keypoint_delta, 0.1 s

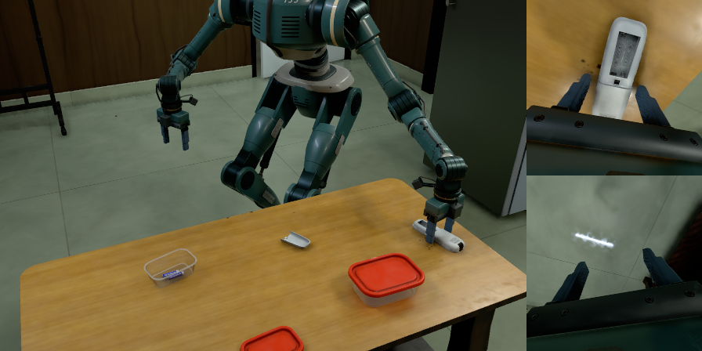R -313 780 1601, 0 100 0, 80 0 -60, 83. L 481 870 1182, 0 100 0, 82 0 58, 69. Base. Camera 1385, -1 50 87, 100 2 0

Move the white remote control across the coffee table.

L500503500476500482524500518 B500500500
